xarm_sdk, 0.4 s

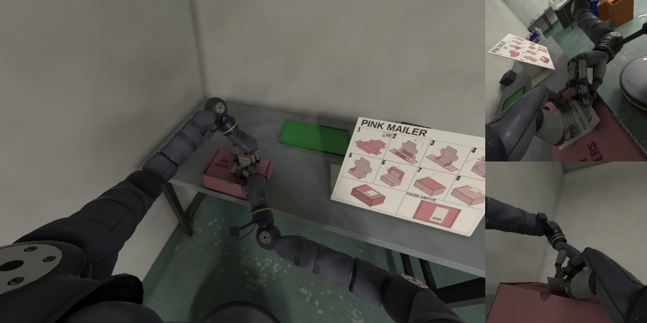R 513 171 107, 64 72 -27, 46 -7 89, 0, tips 12 38 124, 23 51 125, 5 49 124, -10 43 56, -22 42 51. L 568 174 94, -4 0 -100, 1 100 0, 30, tips 15 -24 124, 24 -69 125, 7 -70 124, -10 -40 66, -21 -39 59. Base. Head 19 46. Camera 125 26 591, 66 23 -72, 33 -94 0
right.set_servo_cartesian([512.7, 171.0, 106.5, 107.2, -21.8, 132.1])
right.set_gripper_position(0)
right.move_thumb(12.5, 37.7, 124.2)
right.move_index(23.0, 51.0, 125.0)
right.move_middle(5.1, 49.3, 123.8)
right.move_ring(-10.5, 42.9, 55.6)
right.move_little(-22.1, 41.7, 51.1)
left.set_servo_cartesian([567.9, 174.4, 93.5, -180.0, -2.3, 179.6])
left.set_gripper_position(268)
left.move_thumb(15.5, -23.8, 123.8)
left.move_index(23.7, -68.7, 125.1)
left.move_middle(6.6, -69.6, 124.2)
left.move_ring(-9.7, -40.3, 65.9)
left.move_little(-21.5, -39.2, 59.5)
base.move(0.0, 0.0, 0.0)
head.move(19.3, 45.9)

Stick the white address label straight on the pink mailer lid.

right.set_servo_cartesian([514.7, 171.4, 113.1, 107.0, -21.8, 132.3])
right.set_gripper_position(17)
right.move_thumb(13.4, 35.4, 123.7)
right.move_index(22.6, 55.0, 124.8)
right.move_middle(5.1, 53.8, 123.9)
right.move_ring(-10.7, 43.2, 55.3)
right.move_little(-21.4, 40.9, 51.8)
left.set_servo_cartesian([567.7, 175.7, 85.4, -180.3, -3.0, 180.1])
left.set_gripper_position(164)
left.move_thumb(15.5, -32.0, 122.5)
left.move_index(22.7, -65.8, 124.2)
left.move_middle(6.5, -66.7, 123.3)
left.move_ring(-9.6, -40.3, 61.7)
left.move_little(-20.4, -40.2, 54.6)
